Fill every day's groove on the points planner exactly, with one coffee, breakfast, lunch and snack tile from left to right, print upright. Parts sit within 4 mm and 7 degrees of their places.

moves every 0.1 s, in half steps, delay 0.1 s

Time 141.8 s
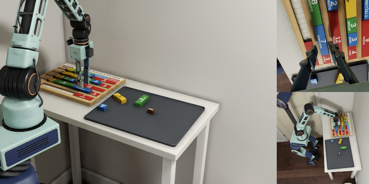C527 R443691647501600500544500590035e419564585

R586496453500454502500
R588496453500452500500
R586498453500450500500
R588500451500450500500
R588502451500452500500
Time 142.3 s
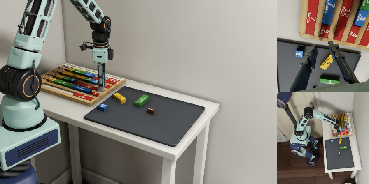C527 R466689634500600500502500600035e431563578

R586500453502452500500
R586500453502450500500
R588502451500450498500
R586504453500452498500
R588508453500452498500
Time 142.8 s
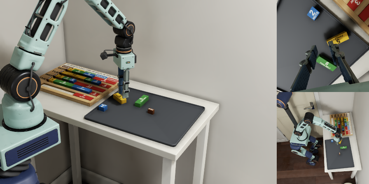C527 R490690620500600500457499590035e443565571

R588512453500452500500
R579514457500454500500
R568516463500460498500
R551512473502470498500
R535510480502482500500
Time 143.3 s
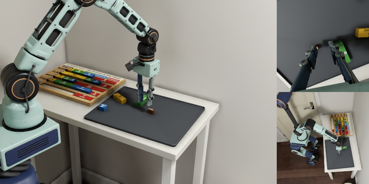C527 R512693608500600500423500564035e456571565

R518506490500490500500
hold
R500500500
hold
hold
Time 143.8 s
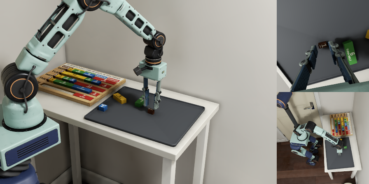C527 R517694605500600500417500556035e460573564

R500514500500502500500
R500528498
R500526498
R500512500
hold
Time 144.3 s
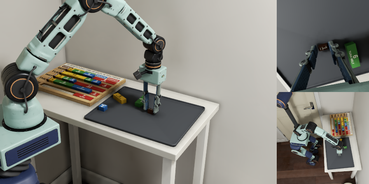C527 R517699605500600500418500557035e461574564

hold
R500500500500500500479
hold
hold
hold
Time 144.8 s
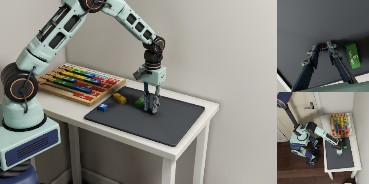C527 R517699605500600500418500557026e461574565

hold
hold
R500496500
R500480500
R498462502500502500500
R489458506500506500500
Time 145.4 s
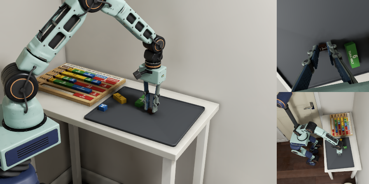C527 R517697605500600500418500557025e461574564

R472466514500510500500
R444474524500518500500
R422480535500526500500e455472508
R411486542498530500500
R409492542498530500500
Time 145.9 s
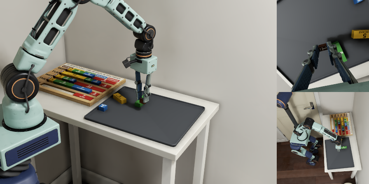C527 R505689610500600501427500568025e451567564

R405496545498532502500
R405500543500532502500
R405502543500532502500
R407500542500532500500
R409500542500532500500
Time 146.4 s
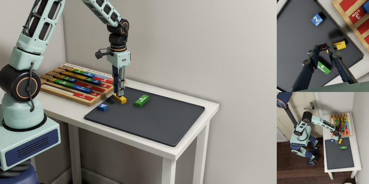C527 R480688623500600500450500587025e438562570

R407500542500532502500
R405500543500532502500
R407500544500532500500
R407500542500532500500
R405500543500534502500
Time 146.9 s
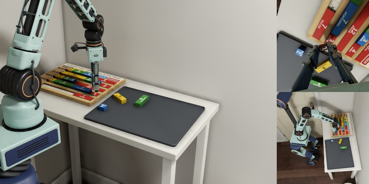C527 R454688635501600500478500598025e426560575

R409500542500532502500
R409500542500532500500
R405500545500532500500
R407500544500532502500
R409502542500532502500
